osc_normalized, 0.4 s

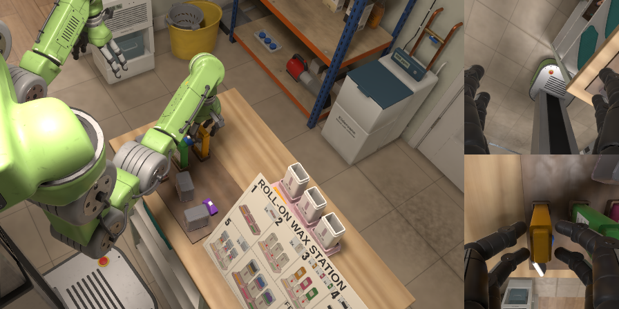R 517 0 122, 0 0 -100, -100 6 0, 31, tips 19 -24 146, 18 23 147, -18 24 146, -18 -23 147. L 392 348 195, 0 0 -100, 42 -91 0, 126, tips 18 74 147, 18 -74 147, -18 -74 147, -18 74 147. Base. Camera 14 -590 1133, 42 38 -82, 77 -63 10

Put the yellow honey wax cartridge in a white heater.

[0.000, 0.000, 0.000, 0.000, 0.000, 0.000, 0.93, 0.000, 0.117, -0.051, 0.000, -0.175, -0.088, 0.000, -0.169, -0.083, 0.000, 0.170, -0.089, 0.000, 0.000, 0.000, 0.000, 0.000, 0.000, -1.00, 0.000, 0.000, 0.000, 0.000, 0.000, 0.000, 0.000, 0.000, 0.000, 0.000, 0.000, 0.000, 0.000, 0.000, 0.000]
